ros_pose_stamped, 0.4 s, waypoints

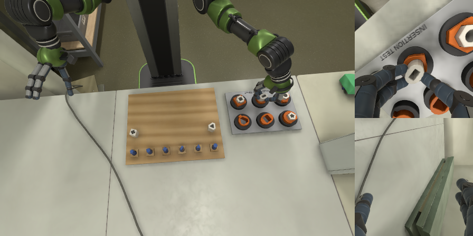R 460 -316 255, 82 -21 -53, 51 -13 85, 126, tips 0 -75 146, 12 74 147, -12 74 147. L 450 445 66, -5 -3 -100, 65 76 -6, 18, tips 0 19 145, 12 -18 146, -12 -15 147. Base. Camera 771 99 742, -36 -3 -93, 7 100 -6
right_pose: {position: {x: 0.4599, y: -0.3164, z: 0.2552}, orientation: {x: 0.691, y: 0.535, z: 0.299, w: 0.384}}
right_gripper: {position: 0.1261}
right_thumb: {thumb_x: 0.0000, thumb_y: -0.0749, thumb_z: 0.1456}
right_index: {index_x: 0.0115, index_y: 0.0737, index_z: 0.1467}
right_middle: {middle_x: -0.0115, middle_y: 0.0737, middle_z: 0.1467}
left_pose: {position: {x: 0.4502, y: 0.4450, z: 0.0661}, orientation: {x: -0.346, y: -0.938, z: 0.024, w: 0.017}}
left_gripper: {position: 0.0178}
left_thumb: {thumb_x: 0.0000, thumb_y: 0.0187, thumb_z: 0.1449}
left_index: {index_x: 0.0115, index_y: -0.0175, index_z: 0.1464}
left_middle: {middle_x: -0.0115, middle_y: -0.0149, middle_z: 0.1466}
base: {forward: 0.0000, left: 0.0000, turn_left: 0.000}

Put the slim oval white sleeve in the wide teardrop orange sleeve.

right_pose: {position: {x: 0.4598, y: -0.3165, z: 0.2553}, orientation: {x: 0.693, y: 0.536, z: 0.295, w: 0.382}}
right_index: {index_x: 0.0115, index_y: 0.0736, index_z: 0.1468}
right_middle: {middle_x: -0.0115, middle_y: 0.0736, middle_z: 0.1468}
left_pose: {position: {x: 0.4506, y: 0.4449, z: 0.0587}, orientation: {x: -0.346, y: -0.938, z: 0.023, w: 0.017}}
left_gripper: {position: 0.0036}
left_thumb: {thumb_x: 0.0000, thumb_y: 0.0068, thumb_z: 0.1409}
left_index: {index_x: 0.0115, index_y: -0.0067, index_z: 0.1425}
left_middle: {middle_x: -0.0115, middle_y: -0.0053, middle_z: 0.1434}
